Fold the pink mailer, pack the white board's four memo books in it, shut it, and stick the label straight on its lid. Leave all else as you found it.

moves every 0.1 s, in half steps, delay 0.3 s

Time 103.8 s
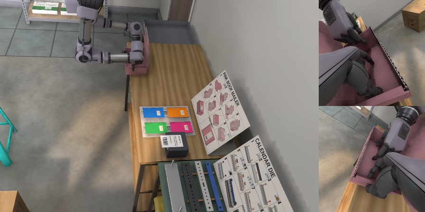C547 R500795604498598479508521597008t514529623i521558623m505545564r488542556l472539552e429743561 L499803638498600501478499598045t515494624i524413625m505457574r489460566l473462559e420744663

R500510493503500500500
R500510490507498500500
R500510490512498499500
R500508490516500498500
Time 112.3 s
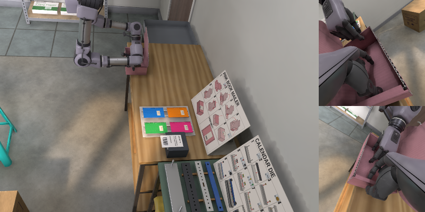C547 R501792603499600492508508599010t513526623i521556621m505545564r488542557l472540552e429743553 L499803638499600501478499598045t515494624i524412625m505457574r489460566l473462559e420744663

Ri500503501m500500504l500499503 Li501496501
R499502496r500500502l500499502
Ri500501500m500500501
Ri500501500
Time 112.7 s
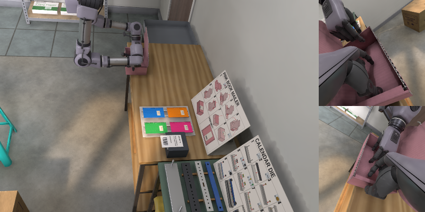C547 R501792603499600492508508599014t515526624i522566625m505543573r489540565l473538558e429743553 L499803638499600501478499598045t515494624i524412625m505457574r489460566l473462559e420744663

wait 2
R507482500507504500500t500497500i500503500
R514464499514506499500t500499500i500501500
R516462498516506498500t500496500i500504500 Li501496501
R511470501513506497500t500499500i500501500
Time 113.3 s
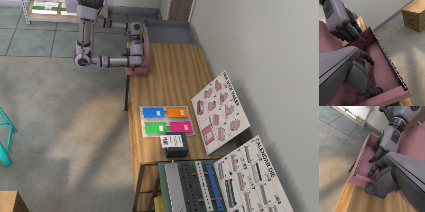C547 R501793603499600492508508599015t515526625i522567626m505543574r489540566l473538559e429742553 L499803638499600501478499598045t515494624i524413625m505457574r489460566l473462559e420744663

R506478505509506498500t500496500i500504500
R503486508507504500500
R499494518
R496500528
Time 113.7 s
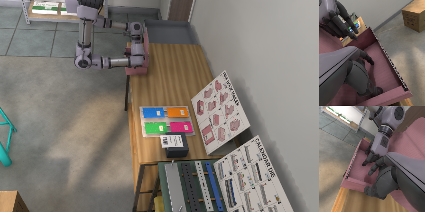C547 R504785604500600503514497599019t515523625i523570626m505543574r489540566l473538559e431742548 L499803638499600501478499598045t515494624i524413626m505457574r489460566l473462559e420744663

R497510522
R498520507
R499524498
R499524498
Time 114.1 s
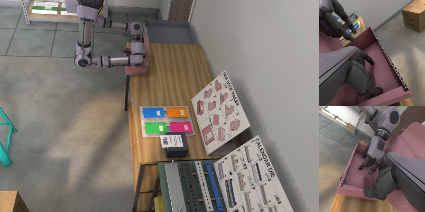C547 R504784609500600506515494599023t515520625i523573626m505543574r489540566l473538559e430743554 L499803638499600501478499598045t515494624i524412626m505457574r489460566l473462559e420744663

R498524497
R498518497 Li501495499
R496498498
R500474493503500500500t498497501i500502500
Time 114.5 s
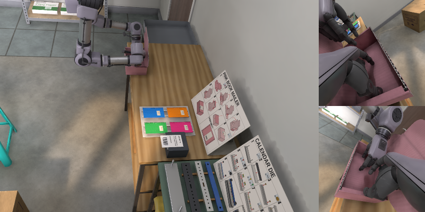C547 R504786610501600505515495599023t516520624i523573626m505543574r489540566l473538559e430742554 L499803638499600501478499598044t515494624i524413626m505457574r489460566l473462559e420743663

R514460472504510509500t499496500i500504500 L506516501
R528460448504520522500t500499500i500501500 L513512500
R537470439505524526500t500497500i500503500 L520512500
R537480444507524525500t501499500i500501500 L521512501i500498501
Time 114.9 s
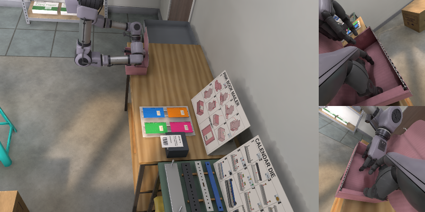C547 R504782609499600505516495599026t515518625i523574626m505543574r489540566l473538559e432743551 L499803638498600501478499598045t515494624i524412625m505457574r489460566l473462559e420744663

R532488453507522522500t500496500i500504500 L521512504i500499501
R534490459507522522500t500499500i500501500 L524512505i500501501
R549490455509528526500t500496500i500504500 L535514506t500497500i500507501
R564490451512534529500t500499500i500501500 L546514510t500489500i499515500m500500497r500500498l500500498
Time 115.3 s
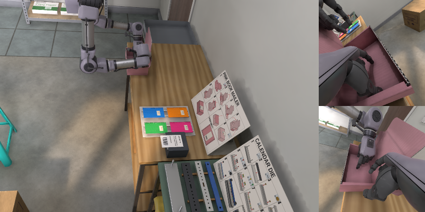C547 R511777597482598511534496594030t515516625i523577626m505543574r489540566l473538559e443741536 L502803639498600501478498598047t516494624i525408625m505457574r489460566l473462559e424744664

R580488449516536531500t500496500i500504500 L546514510t500481499i498524499r500500497
R587490456517538529500t500499500i500501500 L537514509t500482498i498524498m500500497r500500497l500500497
R590496464519538528500t500496500i500504500 L522516509t500494499i499515499m500500497r500500497
R587502472521536524500t500493500i500506500 L509518508t499511501i500497501m500500503r500500503l500500503
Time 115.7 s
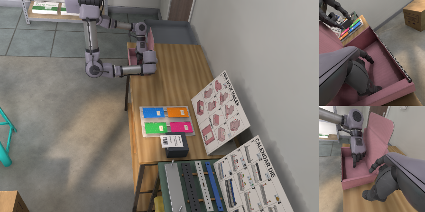C547 R519774589468592522552497586034t515513625i523580626m505543574r489540566l473538559e451738528 L508803639498600501478499598042t516490625i525409625m505457573r489460565l473462559e430743665

R553502484513522513500t501492500i501508500 L502518509t499516501i501489501
R518502497504508505500 Lt499519500i501483501m500500504
Ri500502500 Lt500516499i502481501
Rt500499500 Lt500507500i502481501
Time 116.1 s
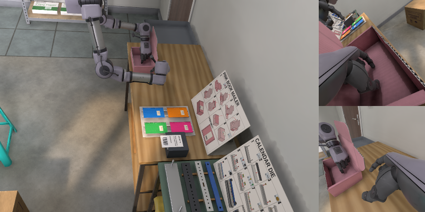C547 R540772580459578547575500566043t515507625i524586626m505543574r489540566l473538559e466734526 L515803640498600502478498597024t516480624i523426624m505457572r489460564l473462558e436743665

Lt500500501i502481501
Li502480500
Lt500498500i502478499
Li502477499
